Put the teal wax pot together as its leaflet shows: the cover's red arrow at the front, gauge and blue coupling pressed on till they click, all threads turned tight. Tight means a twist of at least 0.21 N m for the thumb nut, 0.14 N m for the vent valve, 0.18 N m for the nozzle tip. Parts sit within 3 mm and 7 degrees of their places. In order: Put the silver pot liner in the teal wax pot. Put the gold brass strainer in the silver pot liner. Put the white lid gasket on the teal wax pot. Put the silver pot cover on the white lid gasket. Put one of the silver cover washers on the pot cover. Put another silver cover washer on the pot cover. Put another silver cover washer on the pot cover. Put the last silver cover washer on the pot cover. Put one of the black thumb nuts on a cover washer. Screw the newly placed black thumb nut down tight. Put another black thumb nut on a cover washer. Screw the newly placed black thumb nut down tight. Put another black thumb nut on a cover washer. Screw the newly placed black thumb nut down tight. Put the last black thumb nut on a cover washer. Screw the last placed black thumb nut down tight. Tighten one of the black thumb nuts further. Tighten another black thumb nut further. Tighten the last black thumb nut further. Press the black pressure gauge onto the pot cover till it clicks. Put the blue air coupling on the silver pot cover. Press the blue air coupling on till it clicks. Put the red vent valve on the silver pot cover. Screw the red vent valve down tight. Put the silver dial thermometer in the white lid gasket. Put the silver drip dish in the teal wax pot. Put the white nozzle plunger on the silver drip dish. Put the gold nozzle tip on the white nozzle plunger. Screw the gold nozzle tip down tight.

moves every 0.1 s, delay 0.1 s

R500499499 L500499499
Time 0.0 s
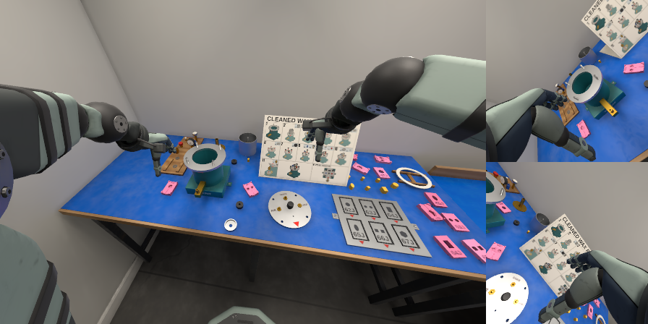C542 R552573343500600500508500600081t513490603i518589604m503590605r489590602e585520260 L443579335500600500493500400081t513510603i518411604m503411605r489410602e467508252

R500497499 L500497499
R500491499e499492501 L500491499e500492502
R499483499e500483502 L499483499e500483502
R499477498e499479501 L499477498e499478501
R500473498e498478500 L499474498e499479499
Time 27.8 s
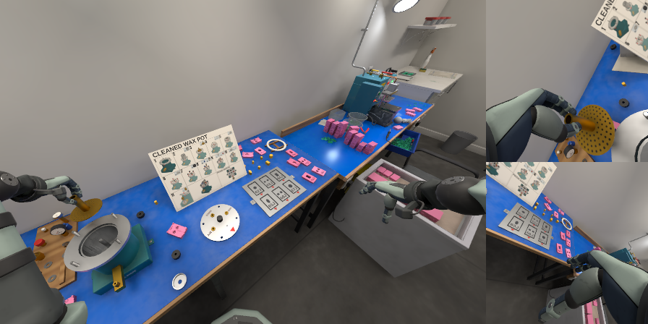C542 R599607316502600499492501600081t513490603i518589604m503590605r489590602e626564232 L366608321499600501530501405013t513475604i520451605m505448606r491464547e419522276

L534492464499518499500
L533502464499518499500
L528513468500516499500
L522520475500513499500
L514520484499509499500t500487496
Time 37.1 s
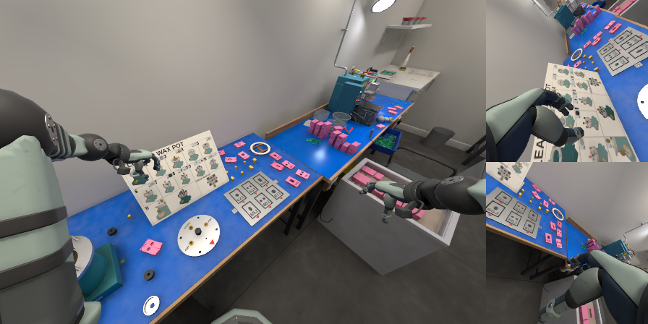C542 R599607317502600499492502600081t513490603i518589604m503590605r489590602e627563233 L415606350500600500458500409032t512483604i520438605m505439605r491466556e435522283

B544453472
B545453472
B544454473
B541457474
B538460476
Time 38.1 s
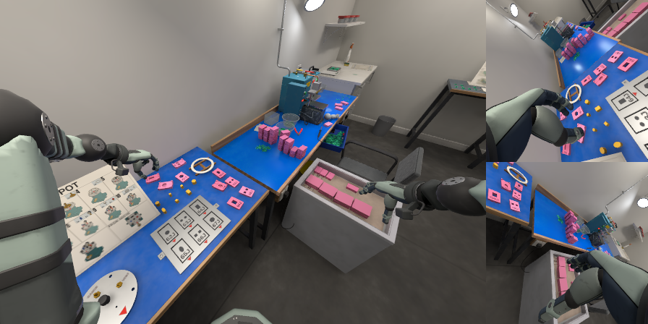C542 R598607316501600499492501600081t513490603i518589604m503590605r489590602e625564231 L414605349500600500459500409032t512483604i520438605m505439605r491466556e433522281

B506500498
B515503496
B526505492
B536506488
B544507486
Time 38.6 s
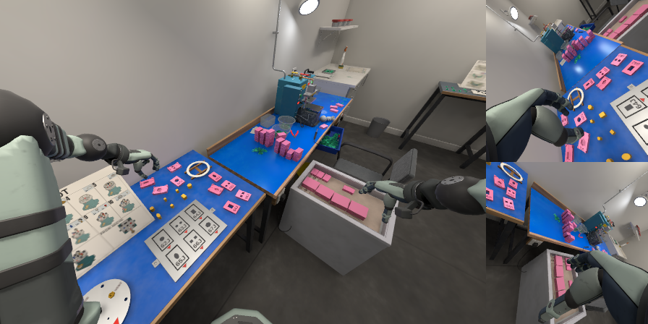C542 R598606317502600500492501600081t513490603i518589604m503590605r489590602e626564236 L415605350500600501459501409032t512483604i520438605m505439605r491466556e434523286

B547507485
B546507485
B542506486
B534505489
B523504492
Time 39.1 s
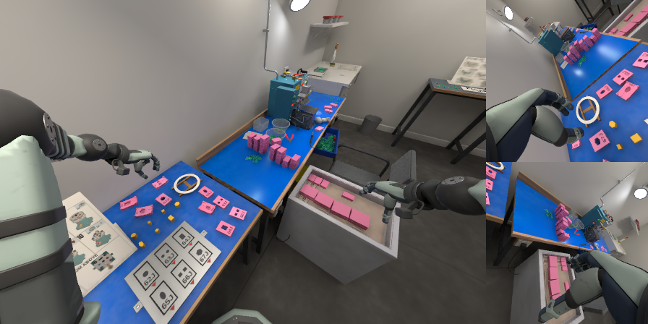C543 R599607316502600499492502600081t513490603i518589604m503590605r489590602e626564231 L415606349500600500459500409032t512483604i520438605m505439605r491466556e434522281

B512502496
hold
hold
hold
hold
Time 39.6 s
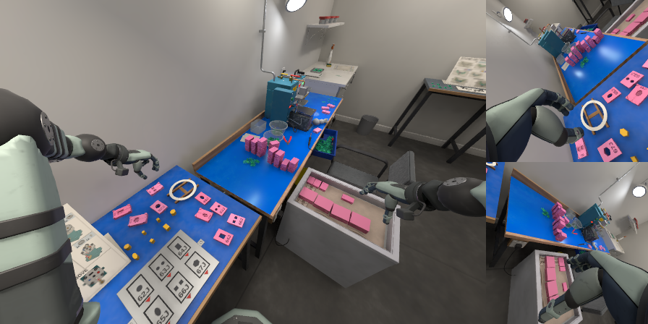C542 R598607316501600499492501600081t513490603i518589604m503590605r489590602e626564232 L415605349500600501459501409032t512483604i520438605m505439605r491466556e434522282

hold
hold
hold
hold
L499506500
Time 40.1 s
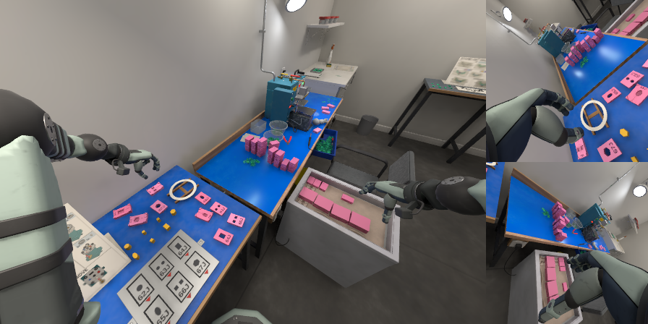C542 R598607316502600499492502600081t513490603i518589604m503590605r489590602e626564232 L415606349500600500459500409032t512483604i520438605m505439605r491466556e434522282

L499515504500501500500
L497526509500503500500
L496535512500503500500
L496540513500503500500
L496542514501504500500
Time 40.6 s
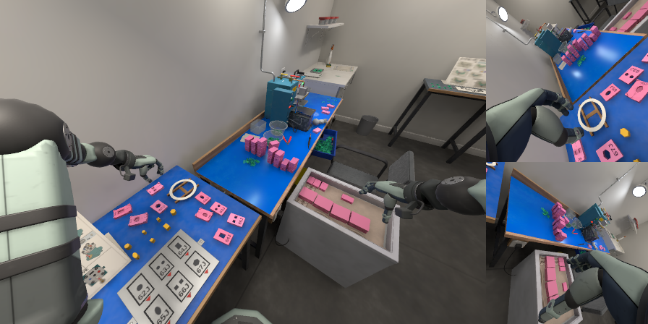C542 R598607316501600499492501600081t513490603i518589604m503590605r489590602e626564232 L414617353500600500456500410032t512483604i520438605m505439605r491466556e431529289

L496542514501504500500
L496542513500503500500
L496542514500503500500
L496543514501503500500
L496543514501503500500
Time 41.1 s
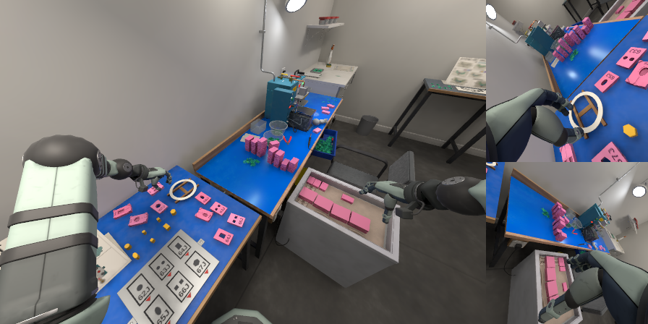C542 R598607316502600499492501600081t513490603i518589604m503590605r489590602e626564232 L413640361500600500449499414032t512483604i520438605m505439605r491466556e423549299

L496541513501503500500
L496538510501503500500
L497532506
L499523502
L500514500
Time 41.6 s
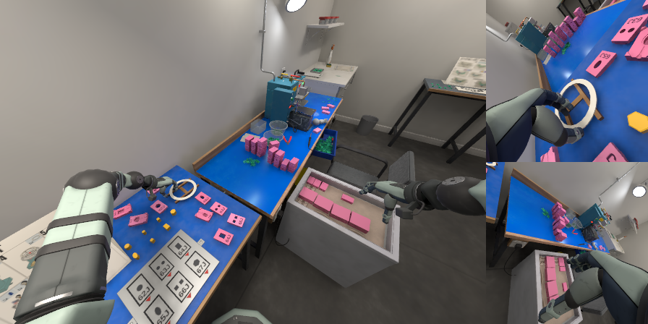C542 R599607316502600499492501600081t513490603i518589604m503590605r489590602e626564232 L411663368500600500444500417032t512483604i520438605m505439605r491466556e417573302

hold
L500500499
hold
hold
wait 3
L501499498
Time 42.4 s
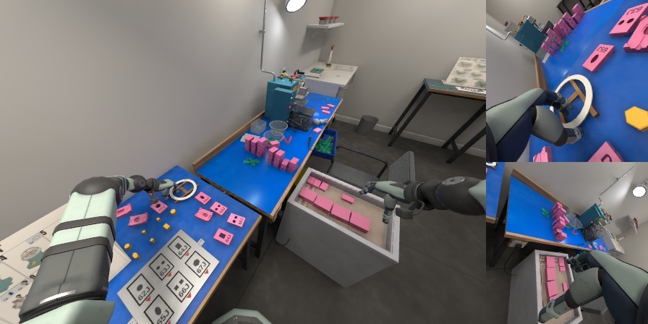C542 R598607316502600499492501600081t513490603i518589604m503590605r489590602e626564232 L411667368500600500444500417032t512483604i520438605m505439605r491466556e417577302

hold
hold
hold
L501503499
L502508498
L501511497
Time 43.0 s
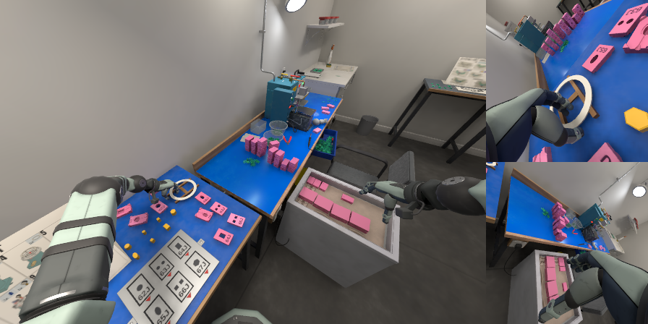C542 R598607316502600499492501600081t513490603i518589604m503590605r489590602e626564232 L411667368500600500444500417032t512483604i520438605m505439605r491466556e417578302

L501512498
L500509499499500500500
L500504499
hold
hold
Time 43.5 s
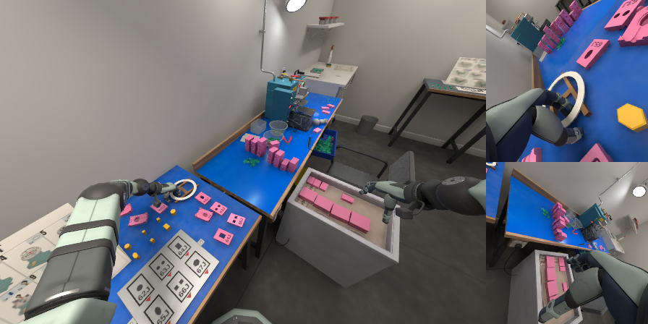C542 R598607316502600499492501600081t513490603i518589604m503590605r489590602e626564232 L412673368500600499444499417032t512483604i520438605m505439605r491466556e417583302

Lt501496500i500503500m501504500
Lt501494500i500504500m501505500
Li500504500
Lt500495500i500504500m500505500
Lt500495500i500504500m500505500
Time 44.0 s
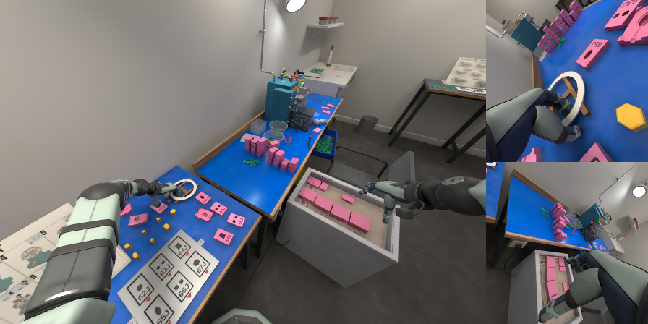C542 R598607316502600499492501600081t513490603i518589604m503590605r489590602e626564232 L412673368500600499444499417024t513479605i520442605m506443605r491466556e417583302

Li500504500m500505500
Lt500495500i500504500m500505500
Lt500495500i500504500m500505500
Lt500494500i500504500m500505500
Lt500494500i500504500m500506500
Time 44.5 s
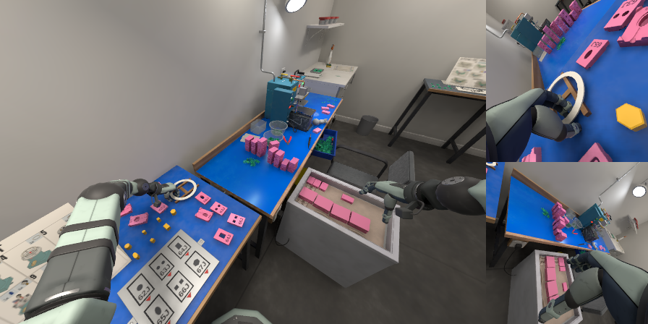C542 R598607316502600499492501600081t513490603i518589604m503590605r489590602e626564232 L412672368500600499444499417013t513475605i520448605m506451605r491466556e417582302

Lt500493499i500505500m500506499
Lt500493499i500505500m500506499
Lt500493499i500505500m500504500
Lt500498499i500503500m499500500
Lt501493498i499502499m499502499r500500499
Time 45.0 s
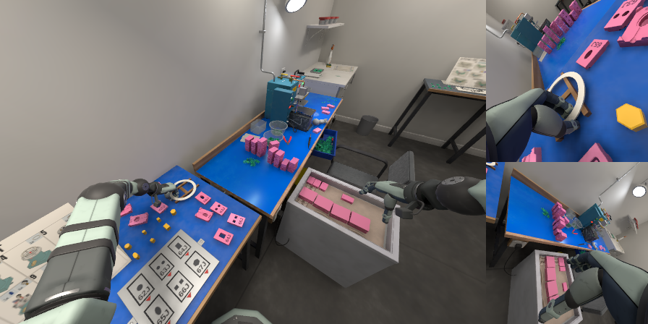C542 R598607316502600499492501600081t513490603i518589604m503590605r489590602e626564232 L412672368500600499444499417003t513471605i521453606m506457606r491466556e417582302

Lt501488496i498504498m499504497r500500497
Lt502484494i498506497m499507496
Lt501488495m500505497
Lt501491497i499506498m500505498r500500498
Lt500493497m500505498r500500498
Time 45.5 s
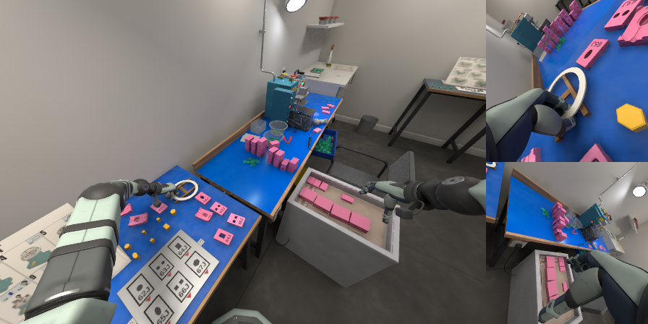C542 R598607316502600499492501600081t513490603i518589604m503590605r489590602e626564232 L412673368500600499444499417000t513463603i519456604m505459604r491466553e417583302

Lt501491496i499504498m499504498r500500498
Lt501490496i499504498m499504498r500500498
Lr500499498
L500497500t501492497i499504499r500499498
L501492501t500492497r500499498
L503485502t500493497r500499498
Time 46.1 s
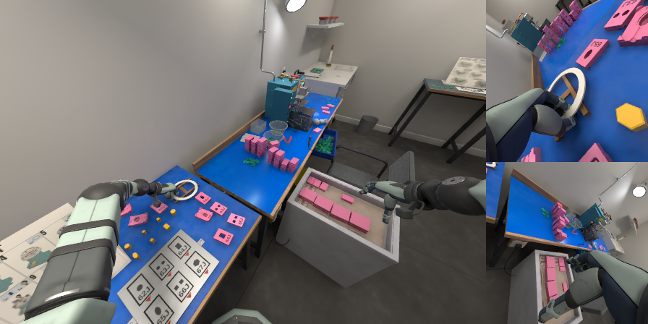C542 R598607316502600499492501600081t513490603i518589604m503590605r489590602e626564232 L412673368500600499444499417000t513463603i519456604m505460604r491465549e417583302

L505477505
L507472508i500503499
L509471510t501493498r500499499
L510472512m500503499
L511473515
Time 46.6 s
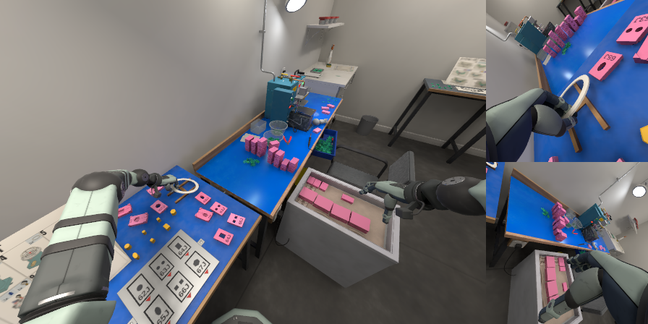C542 R598607316502600499492501600081t513490603i518589604m503590605r489590602e626564232 L415661372500600499444499417000t513463603i520456605m505460604r491464547e419573303

L511474516i499503499
L511474516
L510470513501501499500i499504498m500504498
L508464508t500493497
L505460498
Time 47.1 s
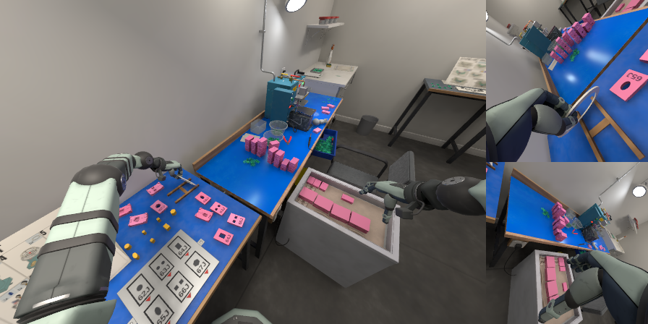C542 R598607316502600499492501600081t513490603i518589604m503590605r489590602e626564232 L421646381500600500443500418000t514463603i520456605m505460604r491463547e422568303

L502458486
L501457476i499503499
L500459468
L499460465499501500500
L498461464
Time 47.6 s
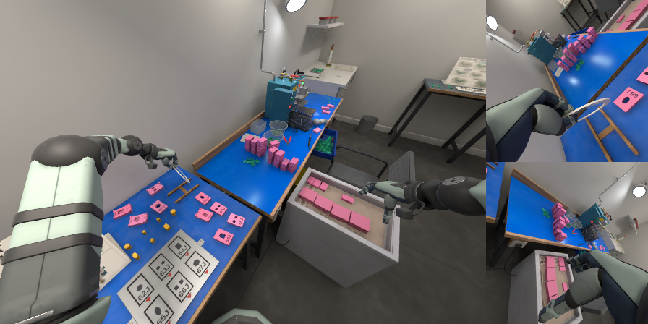C542 R598607316502600499492501600081t513490603i518589604m503590605r489590602e626564232 L422623373500600501444501417000t514463603i519456604m505460604r491463547e426545297

L498462464
L498462464
L498462465500501500500e512470475
L498463466
L499470473
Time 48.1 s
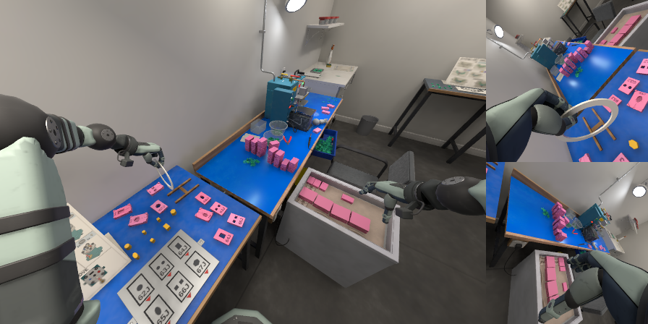C542 R598607316502600499492501600081t513490603i518589604m503590605r489590602e626564232 L421601353500600501444501417000t514463603i519456604m505460604r491463547e432523283

L498479481
L498488489
L499495495
hold
hold
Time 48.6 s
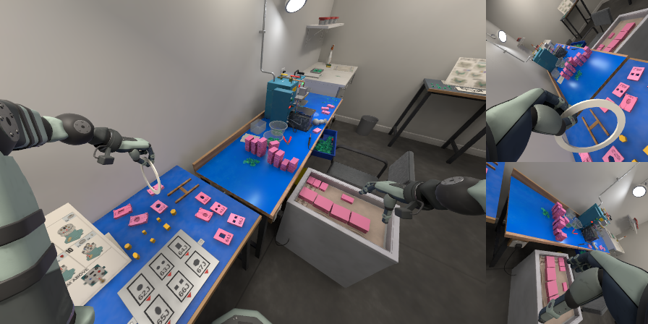C542 R598607316502600499492501600081t513490603i518589604m503590605r489590602e626564232 L420591345500600501443501418000t514463603i519456604m505460604r491463547e435516275

L499500499
hold
hold
L498500499
hold
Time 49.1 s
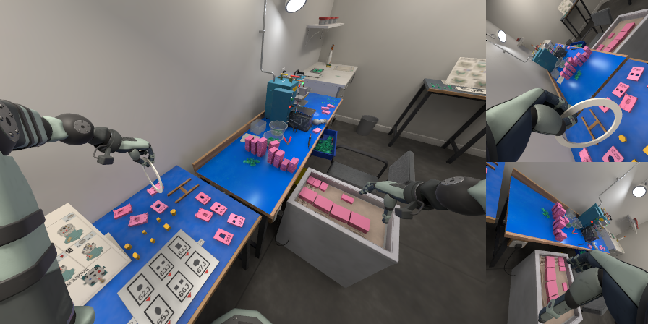C542 R598607316502600499492501600081t513490603i518589604m503590605r489590602e626564232 L420591345501600501443501418000t514463603i519456604m505460604r491463547e435516275

hold
hold
B498501501
B494503503
B487506505
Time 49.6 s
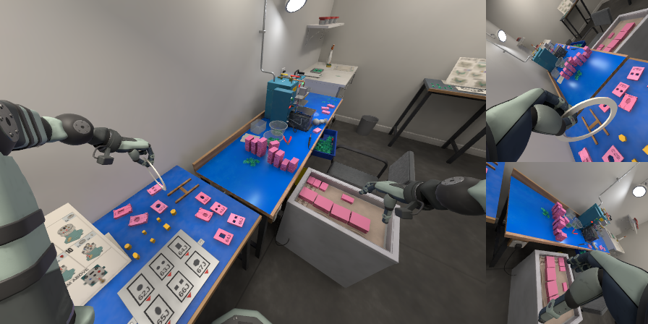C542 R598607316501600499492501600081t513490603i518589604m503590605r489590602e626564232 L420592345500600500443501418000t514463603i519456604m505460604r491463547e434517275

L497499497500500500500 B480509508
B473512511
L497499496 B466515513
B460517515
B455519518
